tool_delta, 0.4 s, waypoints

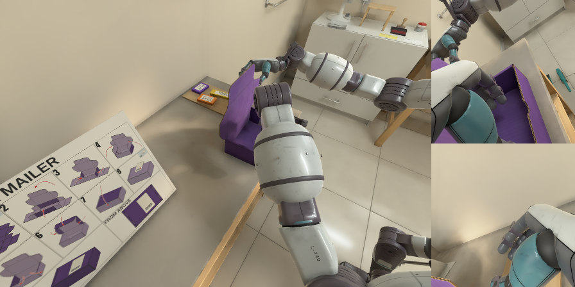R 159 487 817, -49 35 -80, -85 0 52, 39, tips 21 28 153, 30 88 155, 6 88 155. L 188 534 556, -12 99 7, -36 2 -93, 68, tips 21 -14 153, 30 -102 154, 6 -102 154. Base. Camera 1416, 2 74 68, 100 -2 0

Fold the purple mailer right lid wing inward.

R516498552501504499501t500500501i500500500m500500500 L507494556500500499501t500500500i500500500m500500500
